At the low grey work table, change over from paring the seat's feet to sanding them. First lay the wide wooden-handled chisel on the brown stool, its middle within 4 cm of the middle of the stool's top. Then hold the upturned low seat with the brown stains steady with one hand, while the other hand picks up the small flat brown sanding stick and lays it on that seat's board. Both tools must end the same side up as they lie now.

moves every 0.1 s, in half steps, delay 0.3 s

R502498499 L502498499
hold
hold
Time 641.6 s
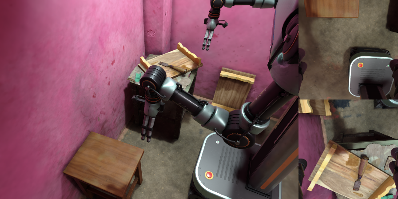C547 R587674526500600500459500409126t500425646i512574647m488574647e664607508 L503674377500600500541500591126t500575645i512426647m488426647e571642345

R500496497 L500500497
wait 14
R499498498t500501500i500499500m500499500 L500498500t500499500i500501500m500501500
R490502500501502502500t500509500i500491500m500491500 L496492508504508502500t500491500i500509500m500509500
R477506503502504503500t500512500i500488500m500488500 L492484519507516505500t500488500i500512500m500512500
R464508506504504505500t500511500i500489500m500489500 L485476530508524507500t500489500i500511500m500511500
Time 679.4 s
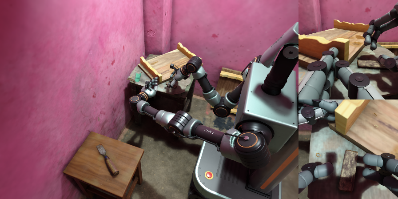C547 R531728497452581533540486591040t500471629i512528631m488527631e605738452 L512725493556510583583500444000t500478642i512475658m488475658e534697391

R500514500 Li500512499m500513498
Lt500486486i500512499m500515498
Lt500485486m500516498
Rt500501501 Lt500485485i500510499m500515498
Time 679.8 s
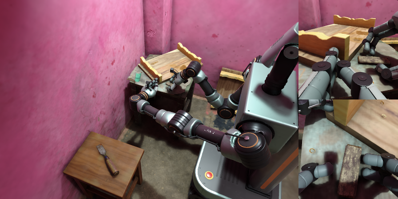C547 R531735497452581534540486591039t500471629i512528631m488527631e611740450 L512726493555514582583501444000t500480642i512476658m488476658e534696392

Rt500502501i500497500m500498500 Lm500518497
Rt500505501i500495500m500495500 Lt500482483i500509499m500521496
Lt500484485i500508499m500522496
Ri500495500m500495500 Lt500482483m500522496
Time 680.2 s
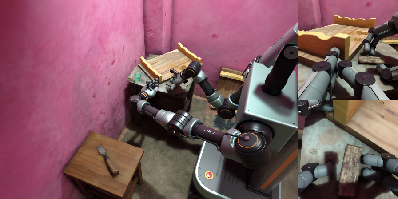C547 R531735497452581533540486591039t500471629i512528631m488527631e611740450 L511726493555514582583502444000t500481642i512478658m488477658e534696392

Rt500502500i500495500m500495500 Lt500482482m500522495
Rt500502500i500495500m500495500 Lt500482483m500523495
Rt500503500i500495500m500495500 Lt500482482i500506499m500523495
Rt500503500i500495500m500495500 Lt500481481
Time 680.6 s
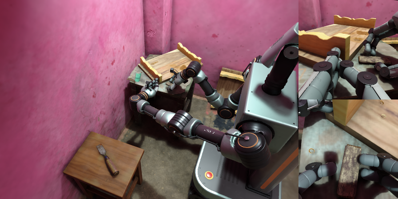C547 R531735497452581534540486591031t500476630i512522631m488525630e611740450 L511726493555514582583502444000t500483642i512479658m488480657e534696392

Rt500503500i500495500 Lt500482482
Rt500503500i500495500m500495501 Lm500520496
Rt500504500i500495500m500500501 Lt500483484
Rt500504500i500495500 Lm500519496
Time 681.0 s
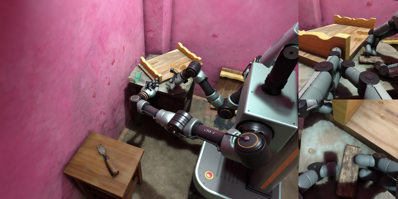C547 R531735498452581534540486591024t500478630i512517631m488522630e611740450 L511726493555514582583502444000t500484642i512480657m488482657e534696392

Rt500504499i500495500 Lm500511497
Rt500498499i500495500 Lt500482484
Ri500495500 Lm500513497
Ri500495500 Lm500514497
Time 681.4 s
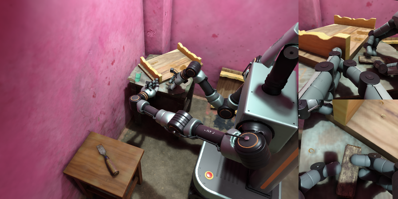C547 R531735497452581534540486591017t500482630i512511631m488521630e611740450 L511726493555514582583501444000t500485642i512481657m488484657e534696392

Rt500503499i500499499m500498500 Lm500515497
Rt500507498i500499498m500496499 Lt500479481
Rt500509497i500498497m500494498 Lt500482484m500514497
Lt500480483m500513497
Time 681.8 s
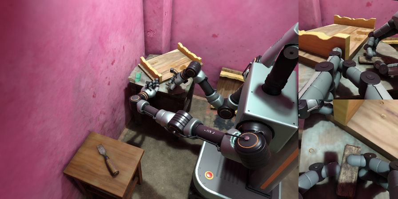C547 R531735497452581534540486591017t500480629i512506631m488522630e611740450 L511726493555514582583501444000t500485642i512481657m488483657e534696392

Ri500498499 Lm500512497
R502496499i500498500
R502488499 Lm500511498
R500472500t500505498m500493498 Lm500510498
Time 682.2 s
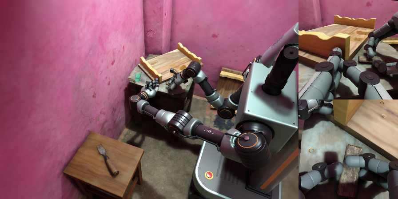C547 R531735497452581534540486591012t500484629i512504628m488522630e611740450 L511726493555514582583501444000t500485642i512481657m488483657e534696392

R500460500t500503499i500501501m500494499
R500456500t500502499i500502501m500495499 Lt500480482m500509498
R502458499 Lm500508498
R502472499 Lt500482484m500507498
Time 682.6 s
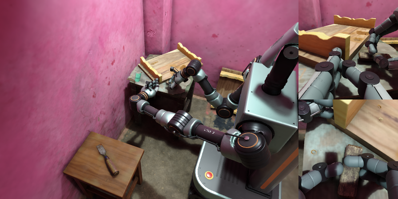C547 R531731497452581533540486591011t500485629i512503628m488522630e609740451 L511726493555514582583501444000t500484642i512481657m488483657e534696392

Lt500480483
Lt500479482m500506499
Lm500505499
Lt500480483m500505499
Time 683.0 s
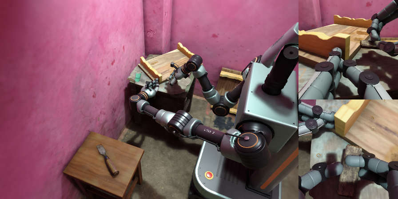C547 R531724497452581533540486591012t500484629i512504629m488521631e604738453 L511726493555514582583501444000t500485642i512481657m488483657e534696392

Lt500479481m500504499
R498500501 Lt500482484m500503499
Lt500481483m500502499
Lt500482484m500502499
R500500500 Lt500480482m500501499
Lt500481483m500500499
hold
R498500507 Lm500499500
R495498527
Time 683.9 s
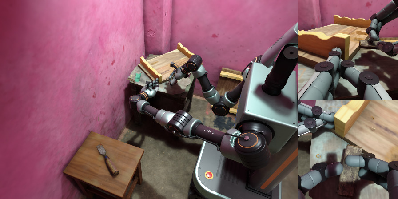C547 R531724497452581533540486591012t500484629i512504629m488521631e604737453 L511726493555514582583501444000t500483642i512481657m488482657e534696392

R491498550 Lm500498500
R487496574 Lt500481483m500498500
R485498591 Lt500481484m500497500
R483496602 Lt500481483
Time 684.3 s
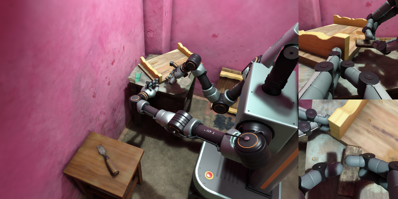C547 R530724501452581534540486591012t500484629i512504629m488521631e605737458 L511726493555514582583501444000t500483641i512480657m488481657e534696392

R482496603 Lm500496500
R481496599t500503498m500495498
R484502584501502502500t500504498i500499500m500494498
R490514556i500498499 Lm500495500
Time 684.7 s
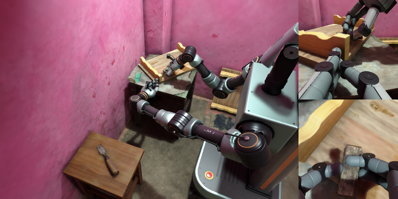C547 R527724521452581533540486591012t500484629i512504629m488521631e610731483 L511726493555514582583501444000t500483641i512480657m488481657e534696392

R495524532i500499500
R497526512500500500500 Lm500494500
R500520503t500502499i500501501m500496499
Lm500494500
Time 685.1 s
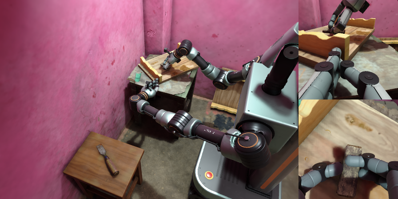C547 R524726537452581534541486590011t500484629i512504629m488521631e612724495 L511726493555514582583501444000t500483641i512480657m488481657e534696392

Ri500501500m500495498 Lm500493500
R502502499
Rt500503499 Lt500482483m500493500
Rt500502499m500497499
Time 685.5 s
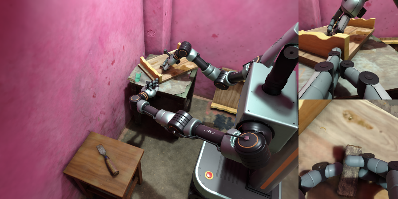C547 R523729538452581534541487590011t500484629i512504629m488521631e614725495 L512726493555514582583501444000t500483641i512480657m488481657e534696392

Rt500501500m500499500 Lt500481482m500492500
Rt500499500i500501500m500501500 Lt500482483
Rt500497500i500503500m500503500 Lt500482483
Rt500496500i500504500m500504500 Lm500491500
Rt500494501i500508501m500506500 Lt500483484
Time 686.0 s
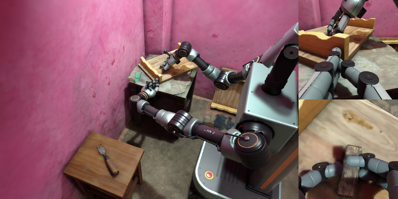C547 R523729538452581534541487590012t500484629i512504629m488521631e614725495 L512726493556514582583501444000t500483641i512480657m488480657e534696392

Rt500487500i500522501m500515505
Ri500520501m500515506 Lt500482483
Ri500517501m500516507 Lt500482482m500490500
Rm500514506 Lt500483483
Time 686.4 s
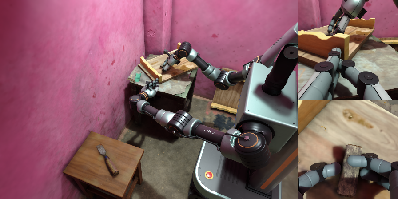C547 R524729537452581534541487590019t500481629i512508629m488525631e614725495 L512726493556514582583501444000t500483641i512480657m488480657e534696392

R500502500i500504500m500511505 Lt500482483m500490500
R498494501 Lt500482483
R500482503
R498466501m500499500
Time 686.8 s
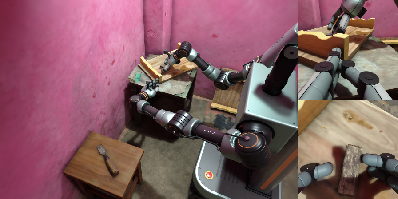C547 R524729537452581534541486590047t500469629i512528631m488539637e614725495 L512726493556514582583501444000t500483641i512480657m488480657e534696392

R500458500m500491495 Lm500489500
R500462497m500488493
R500470497m500488492 Lm500488500
R500482500m500492494 Lt500482483
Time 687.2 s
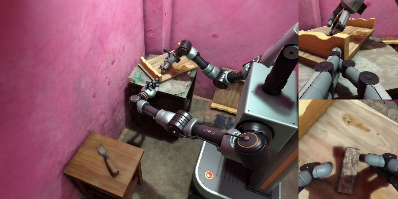C547 R523725538452581534541486590052t500469629i512530631m488546640e612723496 L512726493556514582583501444000t500483641i512480657m488480657e534696392

Rt500500501m500495497 Lt500484485
Rt500500501
Rt500500501 Lt500484485
R500496497t500500499 L502504496499498498500t500484485m500488500
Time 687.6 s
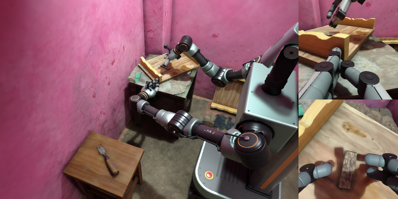C547 R524719537452581534541486590045t500469629i512530631m488532632e610721498 L512726493556514582583501444000t500483641i512480657m488480657e534696392

R505488493t500500499 L503492498505498493500
R513478490 L498474497513500490500
R517468486 L488450491521498488500m500498500
R520460484 L471436479527494489500t500485486m500506500
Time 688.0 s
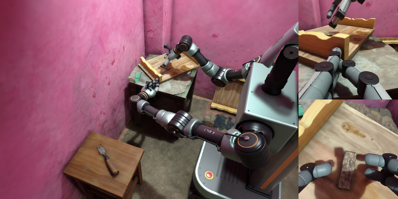C547 R524719538452581534541487590044t500469630i512530631m488530631e610721498 L512726493555513582583501444000t500483641i512481657m488479658e535698391

R524458481 L449444461525490493500m500507499
R524458481 L432446449523488497500t500483485m500506499
R519462482 L435454447522488498500t500484486
R516468488 L447462452518490501500m500502500
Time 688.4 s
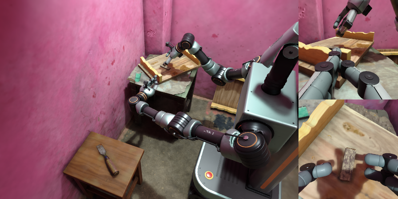C547 R527713535452581534541487590044t500469629i512530631m488530631e611720500 L509718491554498584584502446000t500483640i512480657m488479658e534698390

R513476490 L462470461514492502500m500501500
R511482491 L476480473508494501500t500483485m500502500
L490490485m500505499
L498494494503500500500
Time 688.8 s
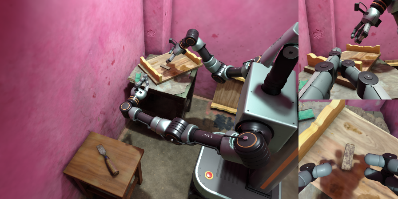C547 R531706532452581534541486590044t500469629i512530631m488530631e611717502 L495708481547485587588509454000t500482641i512480657m488481657e530701384

Lm500505499
Lm500503500
Lt500485486m500501500
Lt500484486m500501500
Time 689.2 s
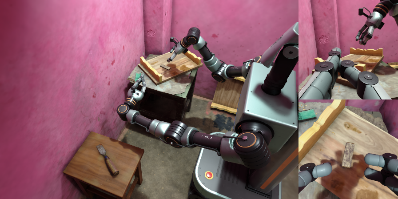C547 R532704531452581534541486590044t500469629i512530631m488530631e611716503 L491705478545481587589511456000t500482641i512480657m488481657e529702382

Lt500486488m500505499
R500496497 Lt500484487m500504500
Lt500485488
Lt500484487i500505499m500501500
R502496499 Lt500485488i500505498m500504500
Lt500484488i500505498
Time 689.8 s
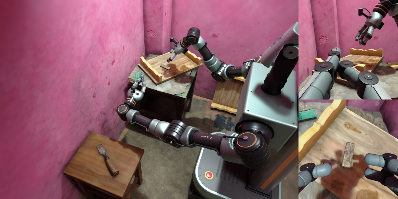C547 R532704531452581534541487590044t500469629i512530631m488530631e611716503 L491705478545481587589511456000t500482641i512480657m488480657e529701382

Lt500485489i500505498m500506499
Lt500484488i500505498
Lt500485488i500505498
Lt500484487
hold
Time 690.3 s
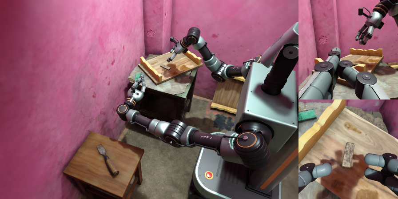C547 R532703531452581534541487590044t500469629i512530631m488530631e611716503 L491705478545481587589511456000t500481642i512480657m488479658e529701382

Lt500487488
Lt500486487
Lt500485487
Lt500484486m500506499
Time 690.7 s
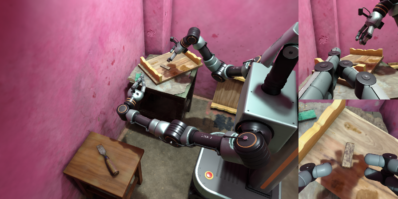C547 R532703531452581534541487590044t500469629i512530631m488530631e611716503 L491705478545481587589511456000t500481642i512480657m488479657e529701382

Lt500483486
Lt500482485
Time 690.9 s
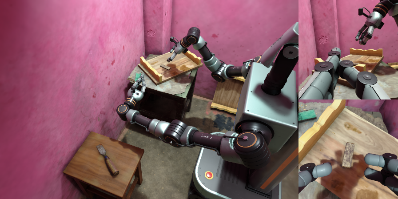C547 R532703531452581534541487590044t500469629i512530631m488530631e611716503 L491705478545481587589511456000t500482641i512480657m488480657e529701382

Lt500484486
hold
Lt500482483
Lt500485487
Lt500483485
hold
Lt500485487
Lt500485485
Lt500484485
Lt500482482
Lt500485486
hold
Lt500484486
Lt500481483
Lt500484486
Lt500482483
Lt500484485
hold
Lt500482482
Lt500484485
hold
Lt500485486
Lt500481483
Lt500484486
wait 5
Lt500483484
Lt500481482
Lt500484485
Lt500481482
Lt500484486
hold
hold
hold
Lt500483485
Lt500480482
Lt500482484
Lt500484486
hold
Lt500485486
hold
hold
Lt500484486
hold
hold
hold
Lt500482484
hold
Lt500482485
hold
hold
Lt500482484
Lt500481483
Lt500484485
Lt500481483
Lt500484486
Lt500481484
Lt500485487
Lt500483486
Lt500485488
Lt500485489
hold
hold
Lt500485488
Lt500483486
Lt500484487
Lt500482484
Lt500486488
Lt500485487
hold
hold
Lt500484486
Lt500482484
Lt500485489
hold
Lt500483487
Lt500486489
Lt500482485
Lt500486488
Lt500484486
Lt500484487
Lt500482484
Lt500486488
Lt500485488
Lt500484488
Lt500482486
Lt500485489
Lt500484487m500505498
Lt500484488i500505499m500505498
Lt500486489m500505498
Lt500485488
Lt500485487
Lt500482485
Lt500483485
Lt500485488
hold
Lt500487489m500506498
Lt500485488i500505498m500506498
Li500505498m500506497
Lt500487490m500506498
Lt500487489
Lt500488489i500505499m500501500
Lt500486486i500508499m500502500
Lt500490490
Lt500488488i500507500m500502500
Lt500488489i500505500
Lt500490491i500505499
Lt500489490i500507498
Lt500489491i500507498
Lt500488490i500507497
Lt500489492
Lt500489491i500506497
Lt500489491i500500499
Lt500487488i500501499m500502500
Lt500491492i500502500
Lt500490491
Lt500490492m500503499
Lt500492493i500503501m500502499
Lt500491493m500502499
Lt500490492m500502499
Lt500488489i500502500m500503499
Lt500491493
Lt500490492i500502499m500504499
Lt500488490m500503500
Lt500491493i500503498
Lt500491493m500503501
Lt500489491i500504498
Lt500492495i500503499
Lt500491493i500503500m500504499
Li500503500m500504499
Lt500493495
Lt500491494i500504500m500504499
Lt500493496i500504501m500504498
Lt500491493m500504499
Lt500491492i500504501m500505499
Lt500493493i500504500
Lt500491493m500505500
Lt500490492i500505499
Lt500493495m500504501
Li500504498
Lt500493495i500504498m500504500
Lt500493496m500502500
Li500504499m500505500
Li500504500m500506499
Lt500494496m500506499
Lt500495497i500505501m500506498
done
